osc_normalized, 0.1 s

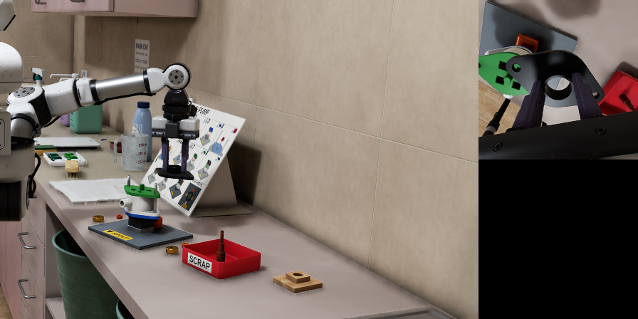R 698 159 1099, 1 0 -100, 77 -63 1, 35. Base. Camera -60 -1390 1434, 51 84 -18, 86 -51 6

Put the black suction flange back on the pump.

[-0.092, 0.080, 0.035, 0.000, 0.000, 0.000, 1.00, 0.000, 0.000, 0.000]
